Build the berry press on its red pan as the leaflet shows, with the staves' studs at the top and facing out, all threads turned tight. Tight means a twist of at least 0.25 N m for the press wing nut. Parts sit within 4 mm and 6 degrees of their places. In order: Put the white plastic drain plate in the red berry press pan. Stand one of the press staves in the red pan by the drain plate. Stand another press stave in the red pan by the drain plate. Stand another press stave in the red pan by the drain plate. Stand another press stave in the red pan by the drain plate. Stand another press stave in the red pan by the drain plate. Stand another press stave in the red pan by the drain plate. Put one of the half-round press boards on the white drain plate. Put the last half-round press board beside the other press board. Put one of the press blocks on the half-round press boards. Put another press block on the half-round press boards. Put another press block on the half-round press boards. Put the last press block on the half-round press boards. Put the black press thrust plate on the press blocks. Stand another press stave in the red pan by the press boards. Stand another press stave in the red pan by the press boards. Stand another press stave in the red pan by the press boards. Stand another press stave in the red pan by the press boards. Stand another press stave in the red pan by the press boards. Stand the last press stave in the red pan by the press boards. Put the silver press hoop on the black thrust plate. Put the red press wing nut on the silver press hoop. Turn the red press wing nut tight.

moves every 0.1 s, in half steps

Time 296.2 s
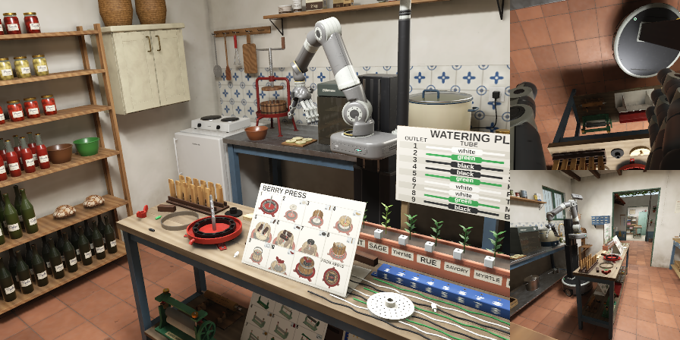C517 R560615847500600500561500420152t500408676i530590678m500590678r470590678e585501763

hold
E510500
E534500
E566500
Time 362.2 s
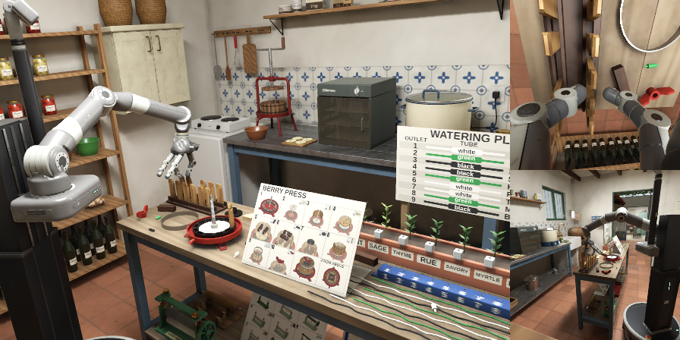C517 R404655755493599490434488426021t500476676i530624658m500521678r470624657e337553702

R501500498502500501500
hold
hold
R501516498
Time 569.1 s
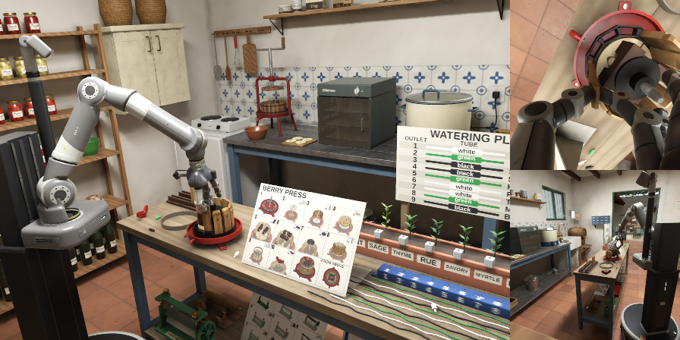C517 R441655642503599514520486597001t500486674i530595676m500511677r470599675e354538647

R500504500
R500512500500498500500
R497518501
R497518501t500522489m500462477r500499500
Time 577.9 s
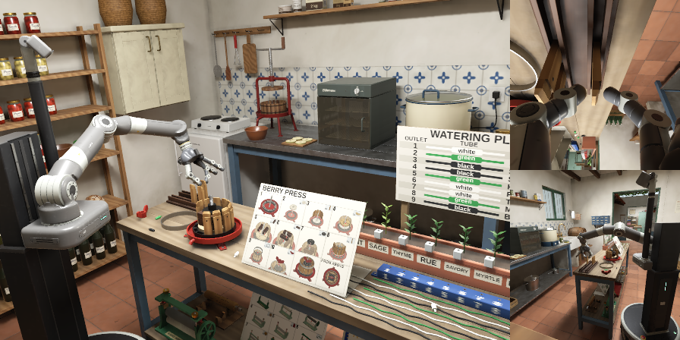C517 R424667759536589472565497576022t500476676i530624657m500522678r470625657e329584712

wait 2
Rt500505500m500496500
hold
Rt500505500m500496500
Rt500505500m500496500
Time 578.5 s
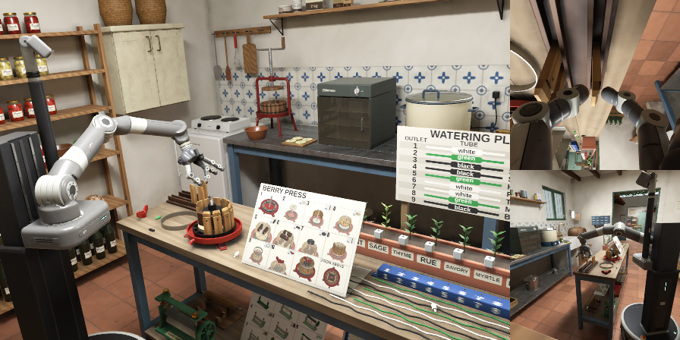C517 R424667759536589472565497576015t500480676i530624657m500518678r470625657e329584712

Rt500505500m500496500
Rt500505500m500496500
Rt500505500m500496500
Rt500505500m500496500
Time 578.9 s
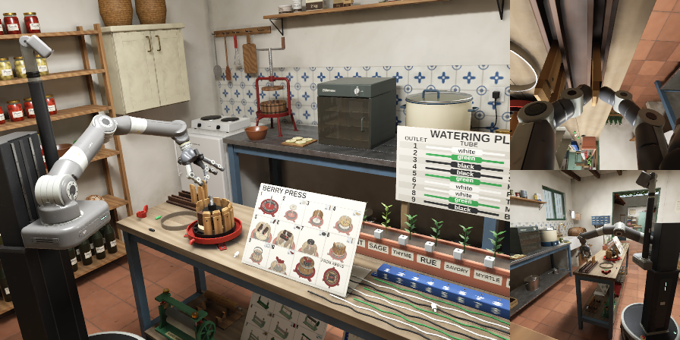C517 R424667759536589472565497576006t500485676i530624657m500515678r470625657e329584712

Rt500504498i500499501m500493497r500499501
Rt500513493i500494505m500478489r500494505
Rt500522488i500493506m500465480r500493506
Rt500524487i500492506m500463478r500492506
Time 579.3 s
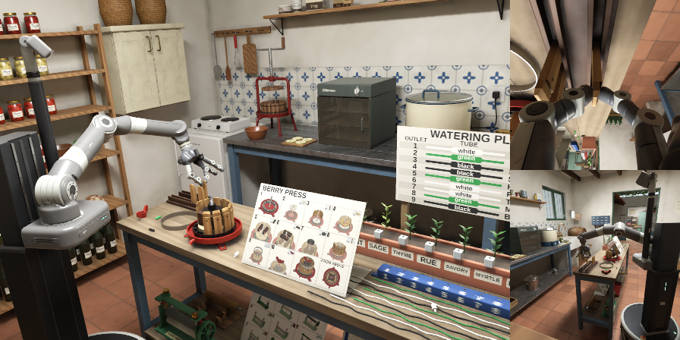C517 R424667759536589472565497576002t500487675i530621660m500513677r470621660e329584712

Ri500492506r500492506
R498498499503498497500i500492506m500464479r500492506
R499494497i500492505r500492505
R498486499503498499500i500492505r500492505
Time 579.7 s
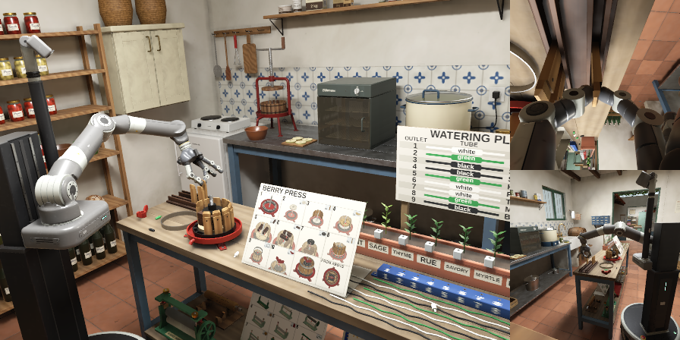C517 R424666759537589474565495576001t500488675i530611668m500513677r470611668e328582711

R500482500i500492505r500492505
R500480500i500492505r500492505
R500480500i500492504r500492504
R500480500i500493503r500493504
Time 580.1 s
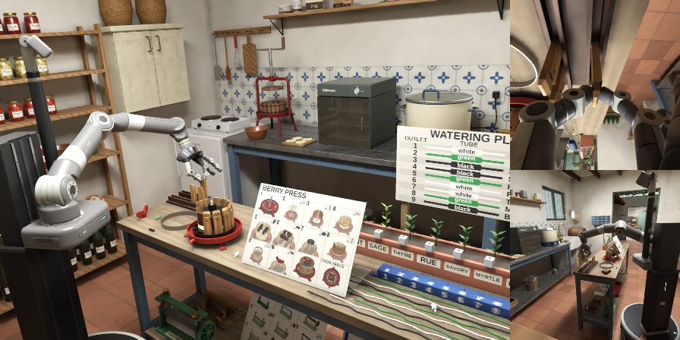C517 R424663759538589474564495577001t500488675i530602673m500513677r470602673e328580710

R502476495500506500500i500495502r500494503
R505468485500514500500i500496502
R511468474498524499500
R515474465500534500500
